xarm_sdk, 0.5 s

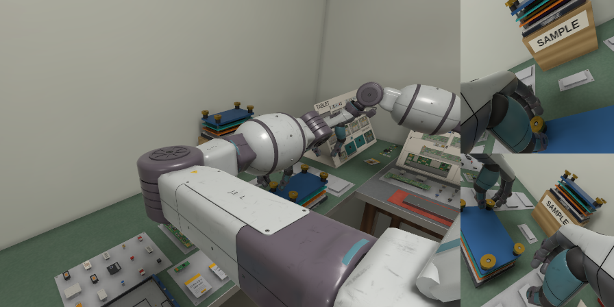R 637 -493 1005, 0 -1 -100, 85 52 0, 34, tips 21 31 153, 34 86 154, 9 85 154. L 667 -232 963, 0 0 -100, -96 -30 0, 34, tips 21 -31 153, 33 -85 154, 9 -86 154. Base. Camera 151 390 1466, 69 -58 -44, -65 -76 -3
right.set_servo_cartesian([637.3, -493.2, 1005.2, -179.9, 0.4, 121.5])
right.set_gripper_position(241)
right.move_thumb(20.9, 31.3, 153.1)
right.move_index(33.7, 85.6, 154.1)
right.move_middle(9.1, 85.3, 154.1)
left.set_servo_cartesian([666.8, -231.7, 962.6, 179.9, -0.2, -72.8])
left.set_gripper_position(243)
left.move_thumb(20.9, -30.9, 153.3)
left.move_index(33.2, -85.1, 154.2)
left.move_middle(9.2, -85.6, 154.1)
base.move(0.0, 0.0, 0.0)

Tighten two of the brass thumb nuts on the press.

right.set_servo_cartesian([599.2, -430.5, 997.5, -179.9, 0.0, 141.5])
right.move_thumb(21.0, 31.1, 153.0)
right.move_index(33.7, 85.6, 154.0)
right.move_middle(9.1, 85.4, 154.1)
left.set_servo_cartesian([666.8, -231.3, 962.7, 179.9, -0.2, -72.8])
left.set_gripper_position(242)
left.move_thumb(21.1, -30.8, 153.3)
left.move_middle(9.2, -85.7, 154.1)
